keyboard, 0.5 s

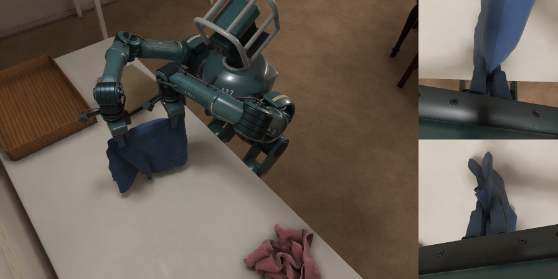R -269 860 703, -1 100 -1, -46 0 89, 8. L -105 862 791, 0 100 1, -46 -1 89, 8. Base. Camera 1886, 2 77 64, 100 -2 0

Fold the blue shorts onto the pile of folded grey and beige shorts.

R> a19 r27 w13 e14 x4 L> a3 r27 s31 e14 x3
